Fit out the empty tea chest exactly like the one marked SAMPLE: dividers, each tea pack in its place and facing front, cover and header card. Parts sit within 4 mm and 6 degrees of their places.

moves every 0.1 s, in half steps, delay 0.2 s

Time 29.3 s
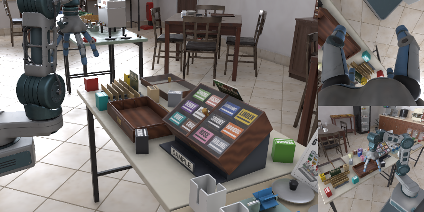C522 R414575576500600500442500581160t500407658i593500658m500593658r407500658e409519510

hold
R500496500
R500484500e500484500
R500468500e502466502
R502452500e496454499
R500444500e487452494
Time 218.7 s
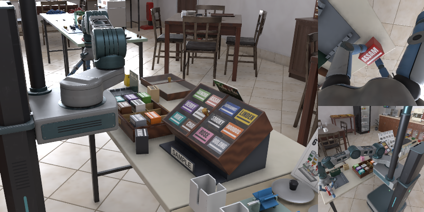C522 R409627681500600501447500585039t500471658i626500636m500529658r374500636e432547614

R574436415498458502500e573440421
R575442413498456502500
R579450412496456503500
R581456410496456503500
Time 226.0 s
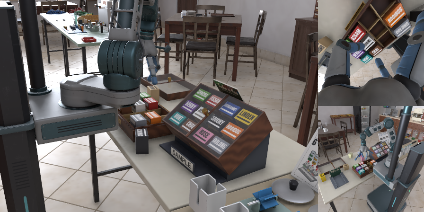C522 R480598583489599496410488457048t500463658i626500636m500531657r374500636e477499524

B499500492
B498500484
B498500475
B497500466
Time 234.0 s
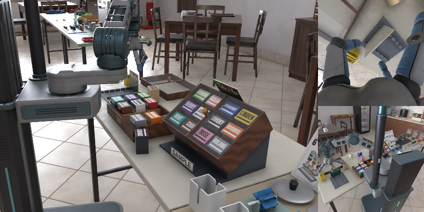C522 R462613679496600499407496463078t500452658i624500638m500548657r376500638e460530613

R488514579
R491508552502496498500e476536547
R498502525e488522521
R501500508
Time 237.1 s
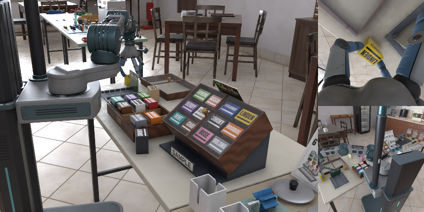C522 R458629707500600501410501457059t500460657i626500636m500539658r374500636e451549636

R502394498e499460494
R504380489500504500500
R507384472498508500500
R519412437498518500500
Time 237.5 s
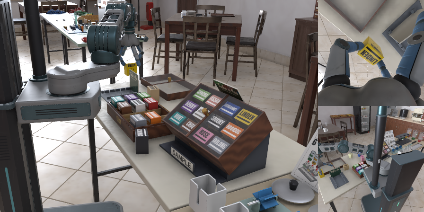C522 R458613707501600501410501457059t500460657i626500636m500539658r374500636e451542635

R531446403498530500500
R537466381498536500500e536444388
R536472377498536502500
R534480378498536502500
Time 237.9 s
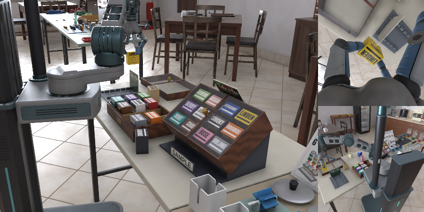C522 R463594692501600501404501473059t500461657i626500636m500539658r374500636e455528622

R536484375498538500500
R537490373498538500500
R536496375498536502500
R538502375498536502500
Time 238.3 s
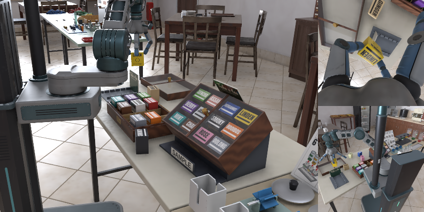C522 R471590666501600501400502500059t500461657i626500636m500539658r374500636e461516597

R538506375498538500500
R536512377498538500500e496476401
R536518377498536502500
R536522377498536502500
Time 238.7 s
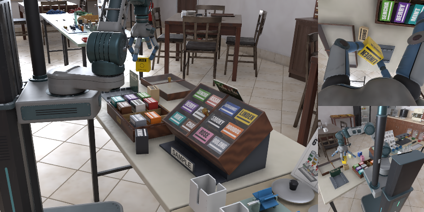C522 R480590639501600501404501527059t500461657i626500636m500539658r374500636e463507573

R535524380498536500500
R535524380498536500500
R537522379498536500500
R537522379498536500500
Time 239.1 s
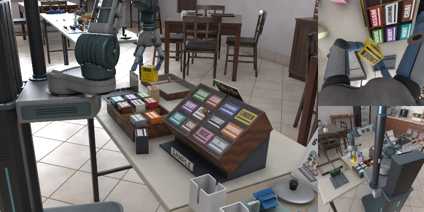C522 R487595617501600501413501549059t500461657i626500636m500539658r374500636e462502554

R535524382498536500500
R535524380498536500500e487496439
R535524380498536500500e487500443
R533522384500534500500e490500449
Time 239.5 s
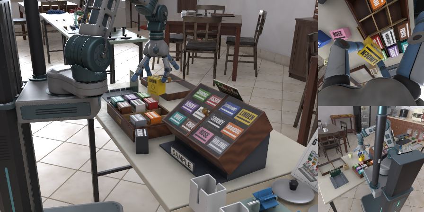C522 R496601588501600500432501573059t500461657i626500636m500539658r374500636e460499539

R534520396500532500500e494500456
R524516420498526500500
R516510446498516498500
R507504474500508498500
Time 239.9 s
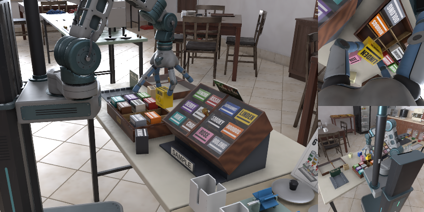C522 R504605564500600500452500588059t500461657i626500636m500539658r374500636e458499527

R502500491
hold
hold
hold
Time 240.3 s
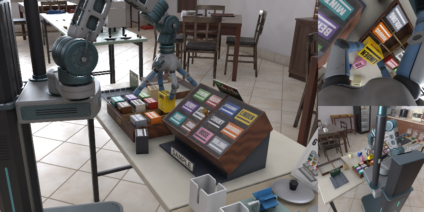C522 R506606559501600500457501590059t500461657i626500636m500539658r374500636e458499525

hold
R502520500
R502540500502498502500
R502558500
R500564500
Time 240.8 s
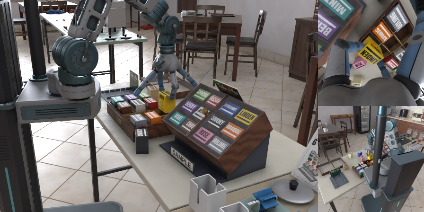C522 R506608559501600500457501590059t500461657i626500636m500539658r374500636e458499525

R500564500502500500500
R500556500
R500540498
R498524500
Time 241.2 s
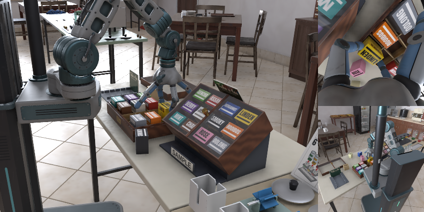C522 R506621559500600501456499590059t500461657i626500636m500539658r374500636e465504529

R498510500
hold
R500502500
hold
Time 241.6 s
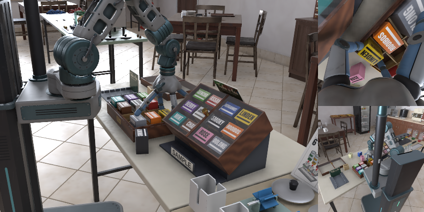C522 R506627559500600501456499590059t500461657i626500636m500539658r374500636e468506531

Rt500494500m500508500
Rt500490500m500507500
Rt500488500m500507500
Rt500496500m500505499
Rt500502500m500501499
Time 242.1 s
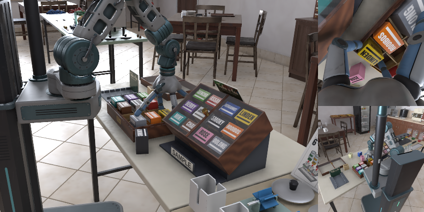C522 R506627559500600501456499590068t500456657i626500636m500543658r374500636e468507531

Rt500505501
hold
Rt500502500m500499500
hold
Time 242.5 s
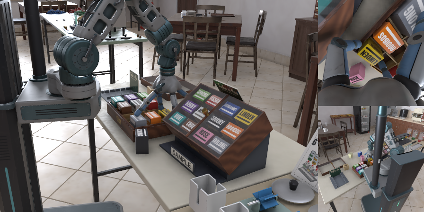C522 R506627559500600501456499590074t500453657i626500636m500546657r374500636e468507531

hold
R500478500
R503454506500504500500
R516442534500518500500
R535444567500536500500
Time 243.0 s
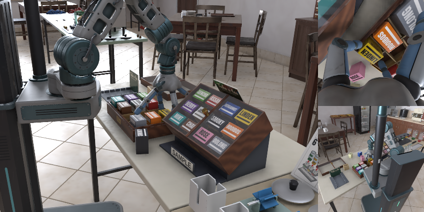C522 R506624559500600501457499590071t500455657i626500636m500545657r374500636e467506531

R556466591498554502500e535518544
R573490598498566502500e558538562
R595504582500570502500
R613506560500570500500
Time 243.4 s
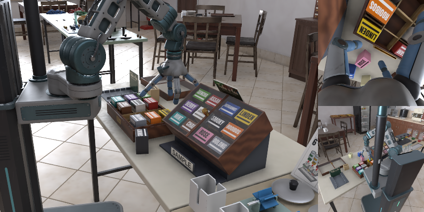C522 R513615571500600501480499598071t500455657i626500636m500545657r374500636e469505535

R625508538500570498500
R629508527500568498500
R625508515500564498500
R618508509500558498500e575558531
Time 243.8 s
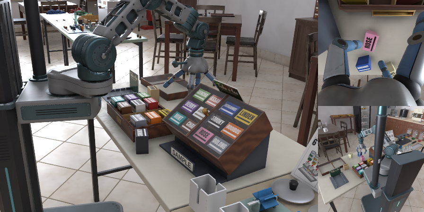C522 R535615586499600500532500595071t500455657i626500636m500545657r374500636e486515547

R593506505502546498500e557548520
R562504503502530498500e537532513
R531502500502514498500e517518505
R510502500500504498500
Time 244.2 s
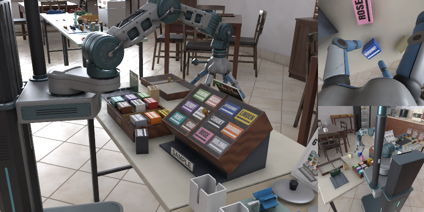C522 R560617589499600500571501571071t500455657i626500636m500545657r374500636e501527555

hold
hold
R498514500500500498500
R498530500
